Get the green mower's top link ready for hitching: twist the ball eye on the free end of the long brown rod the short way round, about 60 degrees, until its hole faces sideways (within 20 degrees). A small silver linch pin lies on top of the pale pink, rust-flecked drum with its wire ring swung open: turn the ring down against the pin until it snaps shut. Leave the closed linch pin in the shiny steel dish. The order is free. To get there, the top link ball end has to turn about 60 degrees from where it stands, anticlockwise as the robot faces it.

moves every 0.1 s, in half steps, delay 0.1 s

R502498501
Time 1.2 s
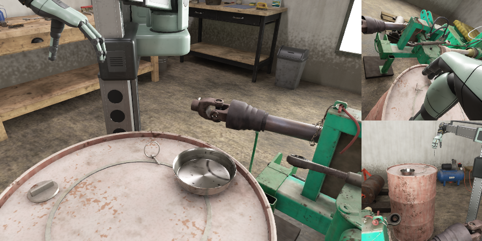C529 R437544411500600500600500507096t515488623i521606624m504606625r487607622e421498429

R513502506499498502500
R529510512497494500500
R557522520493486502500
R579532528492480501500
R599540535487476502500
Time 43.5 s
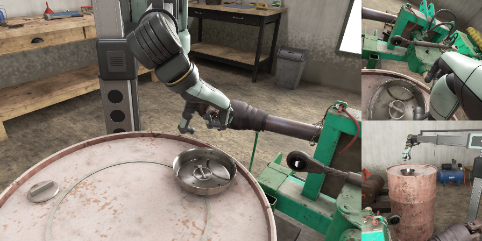C529 R514575374499600499597501525032t515514609i516579609m506543574r490540566e489524390

hold
hold
hold
hold
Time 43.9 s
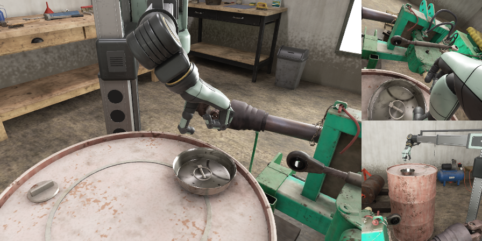C529 R514575374499600500597501525032t515514609i516579609m506543574r490540566e489524389

hold
hold
hold
hold
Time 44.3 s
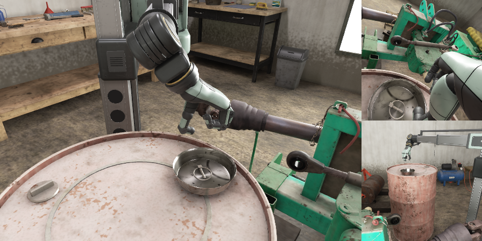C529 R514575374499600500597501525032t515514609i516579609m506543574r490540566e489524389

done
